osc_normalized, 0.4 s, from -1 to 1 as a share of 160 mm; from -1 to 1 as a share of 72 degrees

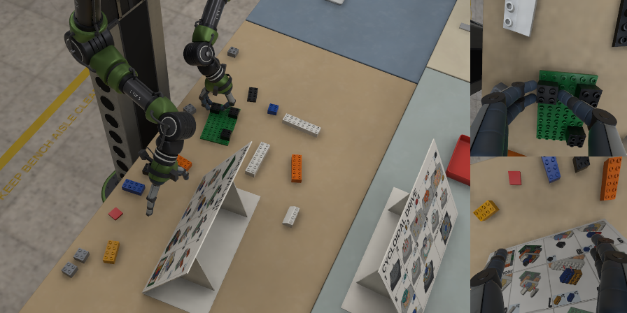R 312 -326 160, 0 0 -100, -1 100 0, 126, tips 0 -75 146, 12 74 147, -12 74 147. L 173 94 33, -6 -2 -100, 94 33 -7, 31, tips 0 22 143, 12 -26 147, -12 -26 147. Base. Camera 941 -926 1536, -32 48 -82, 81 58 2

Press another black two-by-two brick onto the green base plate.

[0.000, 0.000, 0.000, 0.000, 0.000, 0.000, -1.00, 0.000, 0.000, 0.000, 0.000, 0.000, 0.000, 0.000, 0.000, 0.000, -0.002, 0.004, 0.107, 0.000, 0.000, 0.000, 0.32, 0.000, 0.042, 0.014, 0.000, -0.021, 0.000, 0.000, -0.009, 0.000, 0.000, 0.000, 0.000]
